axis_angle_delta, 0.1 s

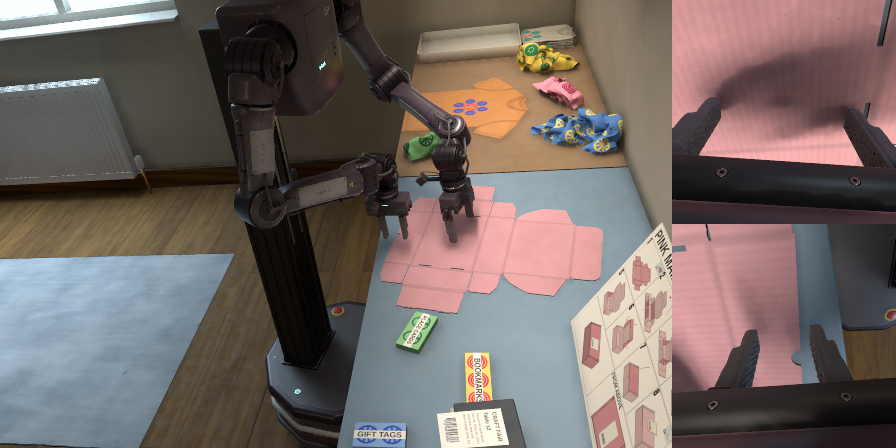R 253 -17 39, 8 0 -100, -100 1 -8, 44. L 415 60 26, 11 -1 -99, 18 98 1, 110. Base. Camera 723 -1305 1022, -37 74 -56, 93 34 -16

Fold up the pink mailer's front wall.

right position: -0.2 0.1 0.0; rotation: -0.28 -0.90 -0.33 0.1
left position: -0.1 0.3 -1.3; rotation: -0.01 -1.00 0.05 0.6
base: 0.0 0.0 0.0
